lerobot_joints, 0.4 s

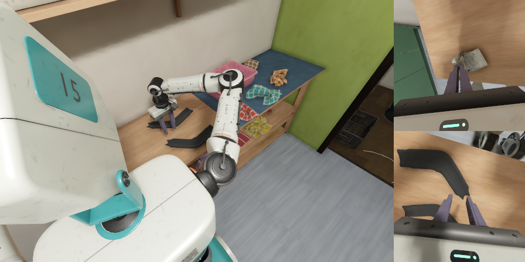R joints 115 53 -115 99 -76 83 -143, 470 -290 110, 0 0 -100, -9 100 0, 40. L joints 101 14 -102 99 97 -101 83, 404 104 87, -1 37 -93, 0 -93 -37, 5. Torso joints 301. Base. Camera -134 -81 773, 56 -35 -75, -60 -79 -9
{"right_j1.pos": 114.9, "right_j2.pos": 52.8, "right_j3.pos": -115.5, "right_j4.pos": 99.5, "right_j5.pos": -76.2, "right_j6.pos": 82.5, "right_j7.pos": -142.6, "right_grip.pos": 32, "left_j1.pos": 100.6, "left_j2.pos": 14.4, "left_j3.pos": -101.6, "left_j4.pos": 99.3, "left_j5.pos": 96.8, "left_j6.pos": -101.5, "left_j7.pos": 83.1, "left_grip.pos": 4, "t1.pos": 301.3, "forward.pos": 0.0, "left.pos": 0.0, "turn_left.pos": 0.0}

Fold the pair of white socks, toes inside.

{"right_j1.pos": 114.8, "right_j2.pos": 52.8, "right_j3.pos": -115.5, "right_j4.pos": 99.5, "right_j5.pos": -76.2, "right_j6.pos": 82.5, "right_j7.pos": -142.6, "right_grip.pos": 32, "left_j1.pos": 103.1, "left_j2.pos": -1.4, "left_j3.pos": -110.6, "left_j4.pos": 83.8, "left_j5.pos": 104.3, "left_j6.pos": -102.7, "left_j7.pos": 86.7, "left_grip.pos": 0, "t1.pos": 301.8, "forward.pos": 0.0, "left.pos": 0.0, "turn_left.pos": 0.0}
